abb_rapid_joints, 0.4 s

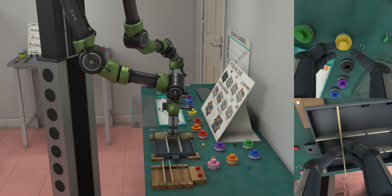R joints -33 10 67 35 -79 86, 405 45 45, 1 -11 -99, 50 -86 11, 0, tips 0 -8 145, 12 6 146, -12 6 146. L joints 91 8 72 34 -55 121, 127 689 67, 0 0 -100, 70 71 0, 28, tips 0 23 146, 12 -22 147, -12 -22 147. Torso joints 814. Base. Camera 1071 -1347 721, -47 83 -32, 87 48 -3
T_ROB_R: MoveAbsJ [-32.7,9.7,66.6,34.8,-79.3,85.7], vmax, fine, tool0;
T_ROB_R: g_MoveTo 0.0;
T_ROB_R: Set_thumb [0.0,-8.3,144.6];
T_ROB_R: Set_index [11.5,6.1,146.3];
T_ROB_R: Set_middle [-11.5,6.5,146.2];
T_ROB_L: MoveAbsJ [90.6,7.6,72.1,34.2,-54.5,120.6], vmax, fine, tool0;
T_ROB_L: g_MoveTo 28.4;
T_ROB_L: Set_thumb [0.0,23.4,145.7];
T_ROB_L: Set_index [11.5,-22.2,146.9];
T_ROB_L: Set_middle [-11.5,-22.0,146.9];
Set_torso [814.2];
Set_base [0.0,0.0,0.0];

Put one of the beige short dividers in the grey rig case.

T_ROB_R: MoveAbsJ [-32.6,8.3,65.8,35.7,-75.4,82.7], vmax, fine, tool0;
T_ROB_R: g_MoveTo 0.1;
T_ROB_R: Set_thumb [0.0,3.9,139.3];
T_ROB_R: Set_index [11.5,-5.7,140.5];
T_ROB_R: Set_middle [-11.5,-4.2,141.5];
T_ROB_L: g_MoveTo 28.3;
T_ROB_L: Set_thumb [0.0,23.4,146.0];
T_ROB_L: Set_index [11.5,-22.3,146.8];
T_ROB_L: Set_middle [-11.5,-22.4,146.8];
